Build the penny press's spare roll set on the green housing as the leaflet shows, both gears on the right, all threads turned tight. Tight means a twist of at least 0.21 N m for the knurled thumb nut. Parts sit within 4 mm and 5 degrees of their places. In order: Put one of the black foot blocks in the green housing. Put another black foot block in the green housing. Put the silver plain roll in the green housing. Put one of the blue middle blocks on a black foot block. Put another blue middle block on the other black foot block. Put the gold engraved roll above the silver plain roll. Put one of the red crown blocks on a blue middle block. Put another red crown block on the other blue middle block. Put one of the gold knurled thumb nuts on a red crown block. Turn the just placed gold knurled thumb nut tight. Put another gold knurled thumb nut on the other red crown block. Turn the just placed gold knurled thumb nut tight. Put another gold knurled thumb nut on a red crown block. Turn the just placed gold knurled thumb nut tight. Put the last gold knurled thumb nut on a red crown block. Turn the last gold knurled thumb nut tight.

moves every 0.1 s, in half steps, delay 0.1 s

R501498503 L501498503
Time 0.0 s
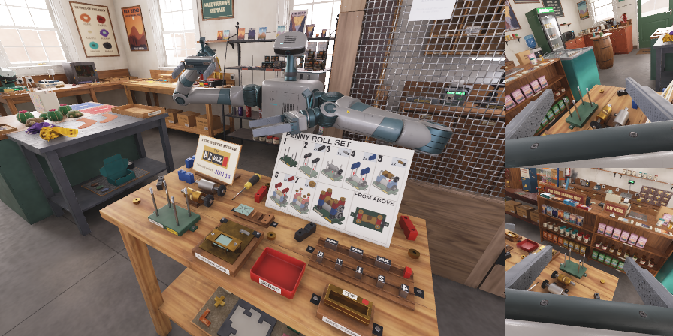C527 R432523509486529405401498514128e392559611 L499558440402514488489509599128e647565432

R501494503 L501494503
R501480503e501484498 L501480503e498484499
R501462503e501466498 L501462503e498464499
R501442503e501446498 L501442503e498444499
R503430503e499436496 L501430503e498434499
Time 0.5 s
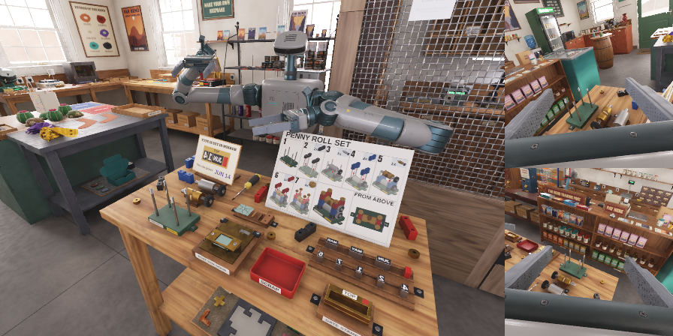C527 R432519509486529405401498514128e392554611 L499555440402514488489509599128e647560432

R503422503e499430491 L501422503e497430497
R502428501e499434491 L502428501e496434499
R502434501e499438496 L502434501e498438499
R502444501e501446503 L502446501e500444500
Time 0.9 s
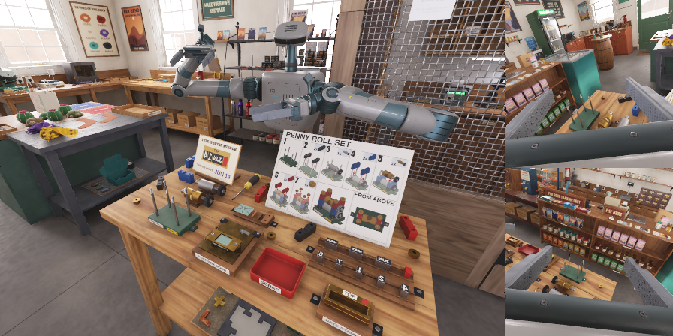C527 R432508509486529405401498514128e391543610 L499544440402514488489509599128e647550432

R501458503e501458509 L501458503e500456500
hold
hold
hold
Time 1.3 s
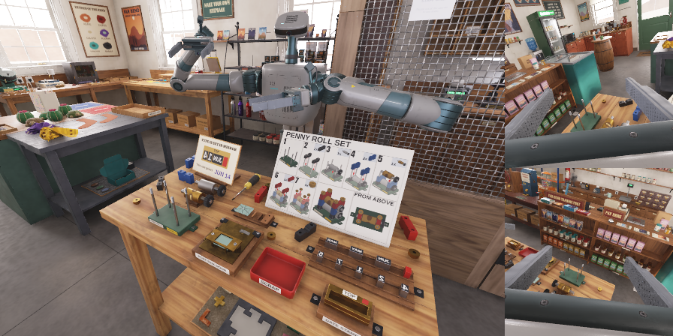C527 R432502509486529405401498514128e392538612 L499538440402514488489509599128e647544432

hold
hold
hold
hold
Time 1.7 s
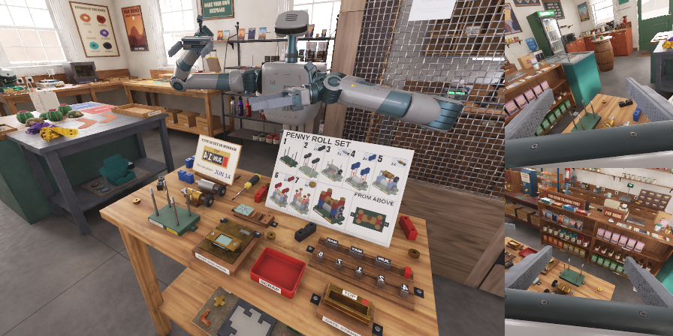C527 R432502509486529405401498514128e392538612 L499537440402514488489509599128e647544432

B508501500
B520503500
B533505500
B537505500
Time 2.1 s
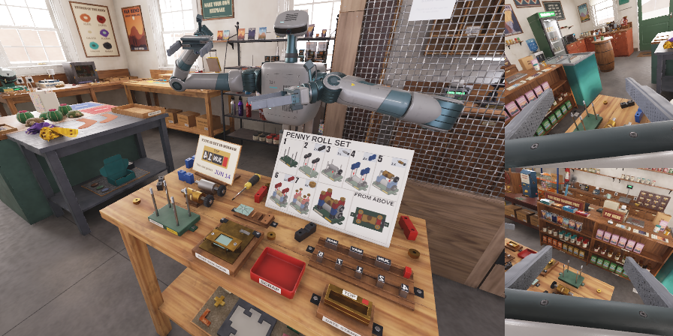C527 R429501504486529405401498514128e388538605 L496537435402514488489509599128e643544426

B532504500
B518502500
hold
hold
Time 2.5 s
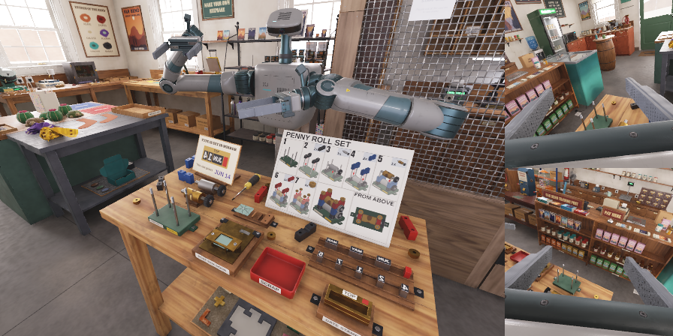C527 R423503493486530406401498514128e383538598 L490538424402514489490508599128e639544418

hold
L497502497
hold
hold
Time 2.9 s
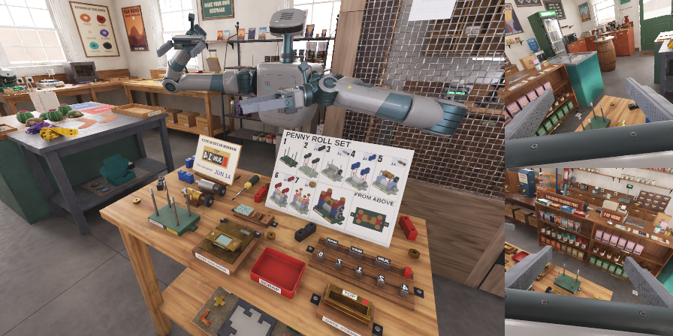C527 R424502495486529405401498514128e384538598 L491537426402514488489509599128e639544419

hold
hold
hold
hold
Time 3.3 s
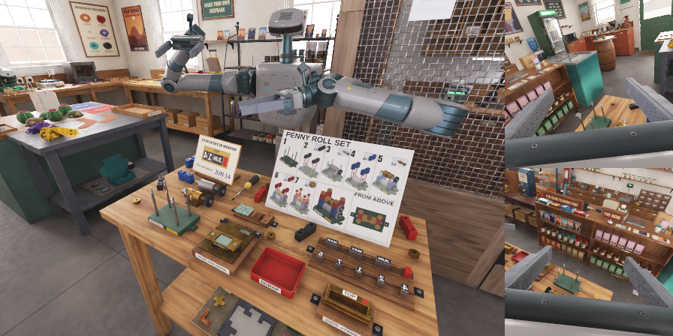C527 R424502496486529405401498514128e384538598 L491537426402514488489509599128e639544419

hold
hold
hold
hold
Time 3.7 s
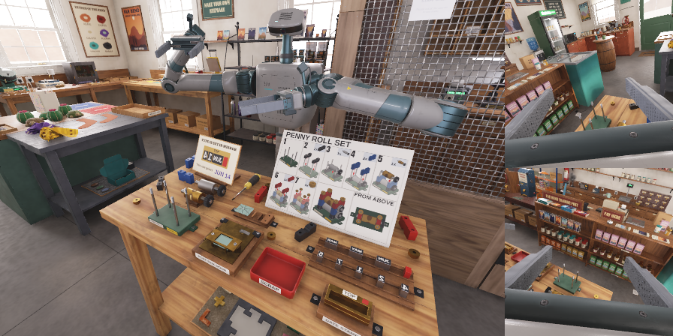C527 R424502495486529405401498514128e384538598 L491538426402514488489509599128e639544419

Le500482500
Le506470500
Le502462501
Le504458499
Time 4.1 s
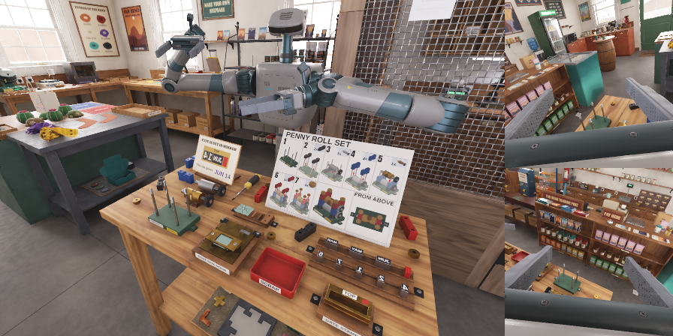C527 R424502495486529405401498514128e384538598 L491537426402514488489509599128e640541419

Re499502496 Le504460501
Le503458503
Le501460503
Le501460503
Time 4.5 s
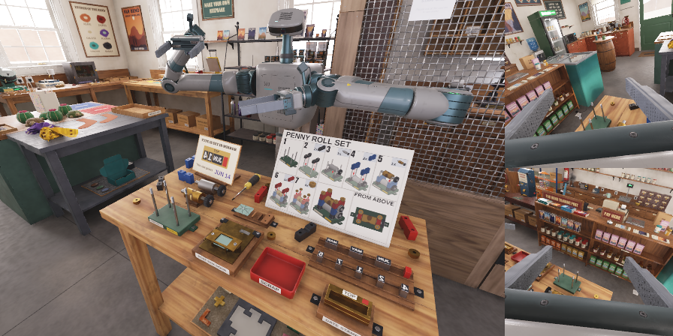C527 R424502495486529405401498514128e384538598 L491537426402514488489509599128e641534419

Le501460503
Le501460503
Le501460503
Le495464502
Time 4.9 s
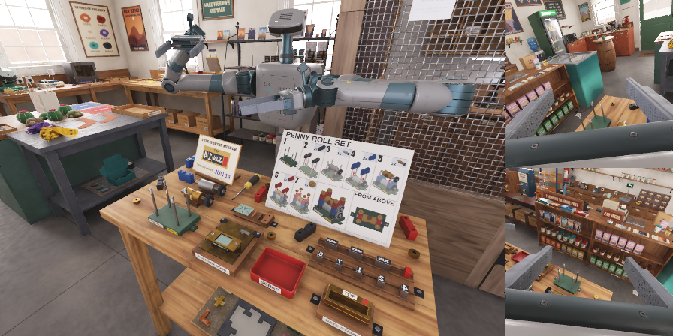C527 R424502495486529405401498514128e384538598 L491537426402514488489509599128e641530420

Le497460503
Le497462503
Le497460503
Le492460504
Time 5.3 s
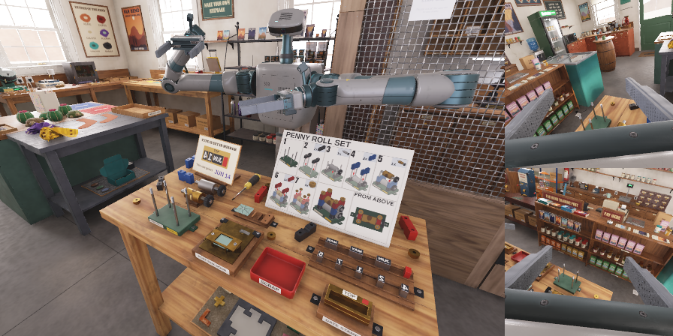C527 R424502495486529405401498514128e384538598 L491537426402514488489509599128e641524420

Le492462504
Le494460504
Le492456506
Le492456506
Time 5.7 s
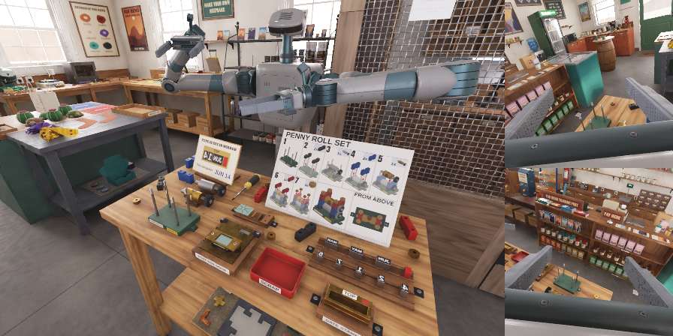C527 R424502495486529405401498514128e384538598 L491537426402514488490509599128e641517421

Le492460506
hold
hold
hold
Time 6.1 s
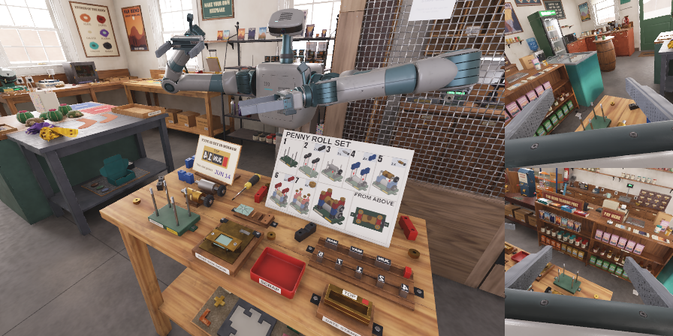C527 R424502495486529405401498514128e384538598 L491537426402514488490509599128e640512422

hold
hold
L515518493501506496476
L529540482501514492500
L547568467503524486500
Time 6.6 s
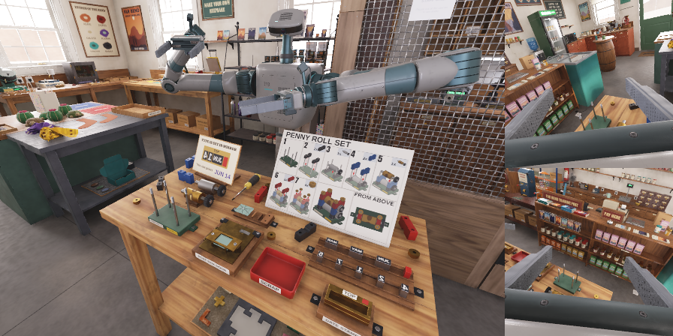C527 R424502495486529405401498514128e384538598 L491539426402515490491509599106e642513423

L560586459503532484500
L569598454503538480500
L574606451503540480500e525538508
L576610450500542477500e513542500
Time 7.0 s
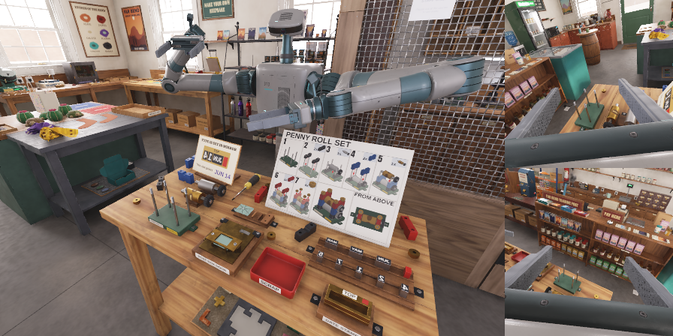C527 R424502495486529405401498514128e384538598 L500552419403523506508507599104e648518426

L578612451500542477500e503550492
L581614449498540476500e485552482
L581612449496540475500e478544478
L581612447496540475500e467540472
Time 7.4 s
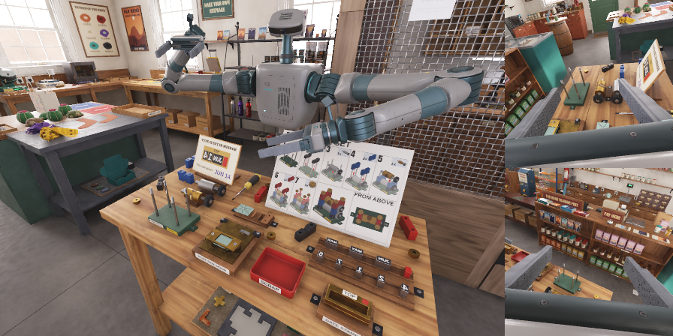C527 R424502495486529405401498514128e384538598 L512569411410534527531506595104e648526425

L581612447493542477500e453530465
L581612447493542477500
L579610447493542478500
L581610447491542478500
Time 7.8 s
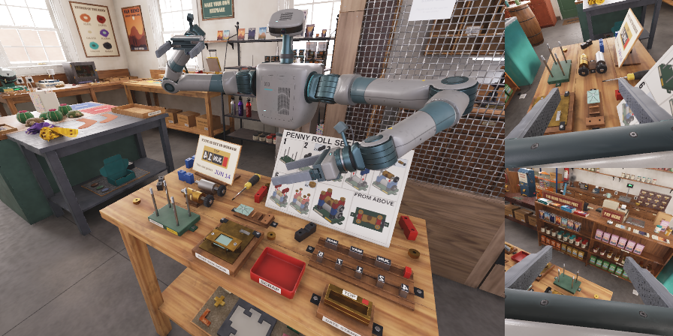C527 R424502495486529405401498514128e384538598 L525587402423546545552503586104e641531419

L579608447488542479500
L576602450487540481500
L571594452487538483500
L560576461490532486500
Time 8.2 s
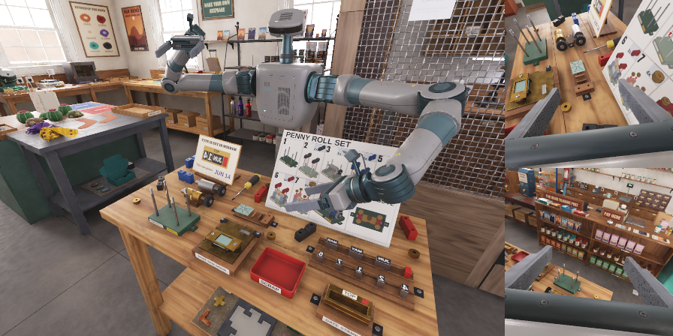C527 R424502495486529405401498514128e384538598 L537604393440556557570501572104e629534413

L546558471491524489500
L527534484
hold
L505504498
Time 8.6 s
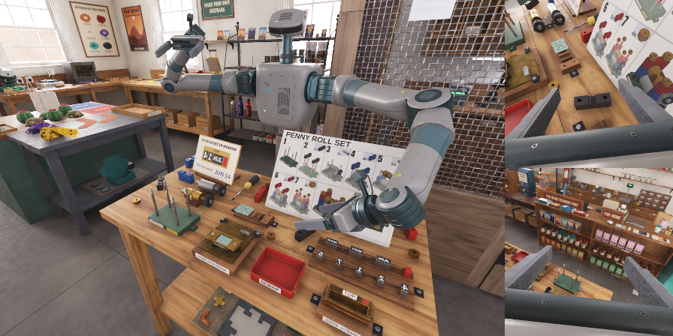C527 R424502495486529405401498514128e384538598 L544613388451561562578500563104e622537410

L502500501498502499500
hold
L499498502
L499498502498500499500
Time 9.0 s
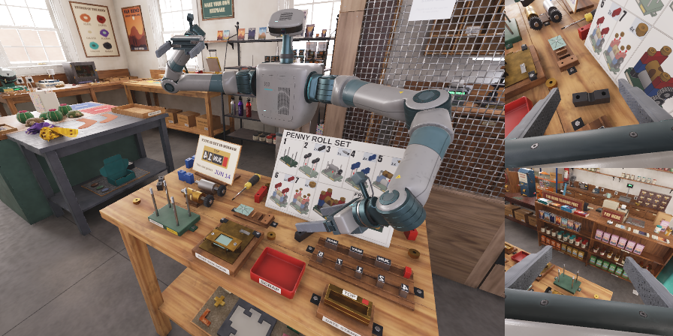C527 R424502495486529405401498514128e384538598 L544614388451562562579500562104e622537410

L499498502493500496500
L499498502487500489500
L499498502483500488500
L499498504483500488500
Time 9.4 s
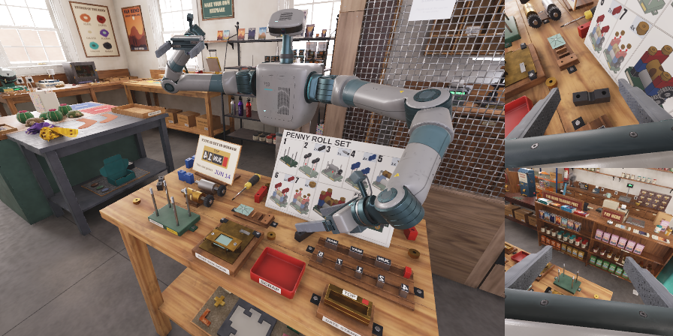C527 R424502495486529405401498514128e384538598 L544614388453566559579500562104e623535411

L499498502486500491500
hold
hold
hold
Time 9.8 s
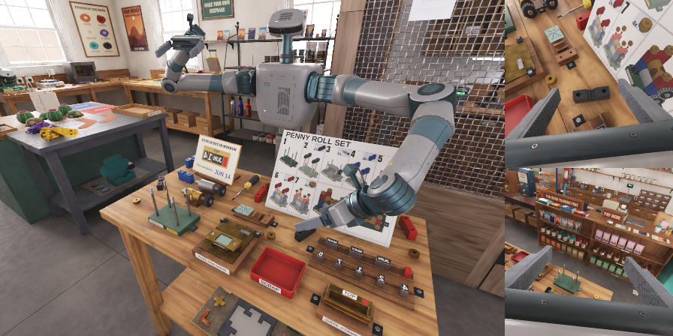C527 R424502495486529405401498514128e384538598 L544614388457572555579500562104e624533411

hold
L501498503
hold
L502498505
L502496507
hold
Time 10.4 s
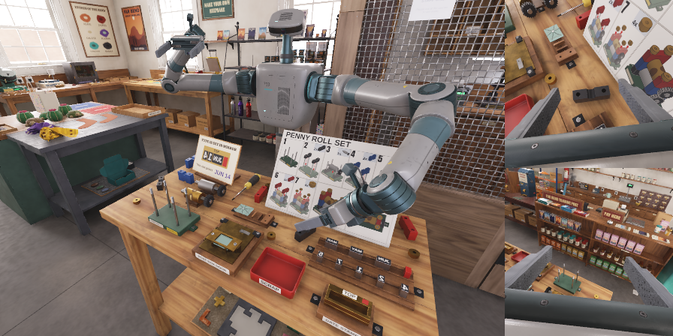C527 R424502495486529405401498514128e384538598 L544614388457572555579500562104e624533411

hold
L501498503
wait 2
L498518506501498498500
L494538511
